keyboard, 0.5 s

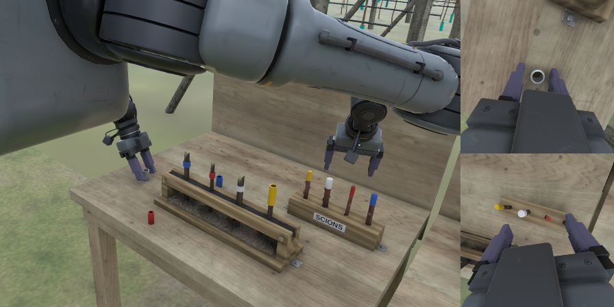R 318 430 861, 9 91 41, 97 0 -23, 94. L -228 603 1083, 37 91 -20, -48 0 -88, 44. Base. Camera 627, 3 43 90, 100 -6 0

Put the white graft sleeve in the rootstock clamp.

L> x29
